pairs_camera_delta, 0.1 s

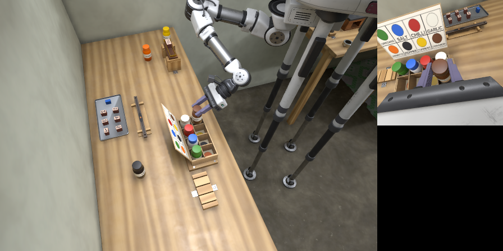R 34 -66 1047, -77 54 34, -30 -78 55, 36. Base. Camera 1755, 0 -57 -82

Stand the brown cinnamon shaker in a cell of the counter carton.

position x=+1 y=+12 z=+18 grip=-36
